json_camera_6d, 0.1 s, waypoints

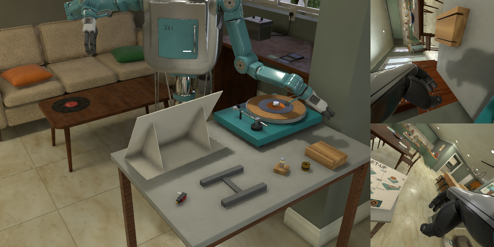R -394 -312 1594, 2 95 31, 3 31 -95, 44, tips 15 17 124, 21 77 125, 4 77 125. L 650 -40 1731, 61 44 65, -52 -40 76, 22, tips 16 -28 124, 21 -65 126, 4 -65 125. Base. Camera 904, -1 -88 -47
{"right": {"position": [-0.394, -0.312, 1.594], "rotation": [0.999, -0.025, 0.020, 0.027, 0.311, -0.950], "gripper": 0.044, "thumb": [0.015, 0.017, 0.124], "index": [0.021, 0.077, 0.125], "middle": [0.004, 0.077, 0.125]}, "left": {"position": [0.650, -0.040, 1.731], "rotation": [-0.598, 0.801, 0.019, -0.516, -0.403, 0.756], "gripper": 0.022, "thumb": [0.016, -0.028, 0.124], "index": [0.021, -0.065, 0.126], "middle": [0.004, -0.065, 0.125]}, "base": [0.000, 0.000, 0.000]}

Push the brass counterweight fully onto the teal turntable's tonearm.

{"right": {"position": [-0.393, -0.311, 1.594], "rotation": [1.000, -0.026, 0.014, 0.021, 0.313, -0.950], "gripper": 0.044, "thumb": [0.015, 0.017, 0.124], "index": [0.021, 0.077, 0.125], "middle": [0.004, 0.078, 0.125]}, "left": {"position": [0.650, -0.039, 1.731], "rotation": [-0.600, 0.800, 0.021, -0.513, -0.405, 0.757], "gripper": 0.022, "thumb": [0.015, -0.027, 0.124], "index": [0.022, -0.065, 0.126], "middle": [0.004, -0.065, 0.125]}, "base": [-0.006, 0.021, -0.156]}
